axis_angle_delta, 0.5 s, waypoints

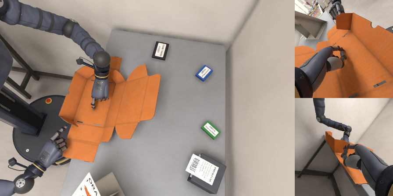R 377 -156 814, 27 65 -71, 27 66 71, 0, tips 33 78 94, 29 110 122, 5 40 64, -10 37 59, -22 37 54. L 479 79 815, 0 6 -100, 3 100 6, 0, tips 33 -78 94, 29 -110 121, 6 -40 64, -10 -38 58, -22 -37 55. Base. Camera 762 -294 1732, -5 41 -91, 98 18 2

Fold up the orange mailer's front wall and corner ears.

right position: 10.0 -5.1 -0.7; rotation: -0.63 -0.04 -0.78 17.2; thumb: 0.0 0.0 0.1; index: 0.0 0.0 0.0; middle: 0.0 0.0 0.0; ring: 0.0 -0.1 0.1; little: 0.0 0.0 0.0
left position: 0.1 0.2 -0.5; rotation: 0.98 -0.04 0.19 1.4; thumb: 0.0 0.0 0.1; index: -0.2 0.5 0.2; middle: 0.0 0.1 0.1; ring: 0.0 0.0 0.0; little: 0.0 0.0 0.0
